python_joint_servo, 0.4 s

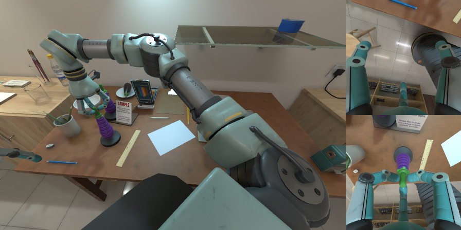R joints 106 13 -101 64 -109 110 2, 600 -79 198, 0 0 -100, -98 -20 0, 19, tips 0 -18 132, 15 8 132, -15 9 133. L joints 107 41 -94 104 -114 115 -65, 480 201 210, 0 0 -100, 0 -100 0, 142, tips 0 82 147, 71 -41 147, -71 -41 147. Torso joints 260. Base. Head -41 43. Camera 89 -54 551, 55 -48 -69, -66 -75 0
right.servo_j([1.841, 0.228, -1.759, 1.109, -1.902, 1.919, 0.039])
right.gripper.move(0.019)
right.move_thumb(0.000, -0.018, 0.132)
right.move_index(0.015, 0.008, 0.132)
right.move_middle(-0.015, 0.009, 0.133)
left.servo_j([1.876, 0.715, -1.641, 1.814, -1.987, 2.012, -1.139])
left.gripper.move(0.142)
left.move_thumb(0.000, 0.082, 0.147)
left.move_index(0.071, -0.041, 0.147)
left.move_middle(-0.071, -0.041, 0.147)
torso.move(0.260)
base.move(0.000, 0.000, 0.000)
head.move(-0.719, 0.751)

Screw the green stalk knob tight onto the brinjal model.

right.servo_j([1.878, 0.217, -1.835, 1.105, -1.813, 1.863, -1.002])
right.move_index(0.016, 0.008, 0.132)
right.move_middle(-0.016, 0.009, 0.133)
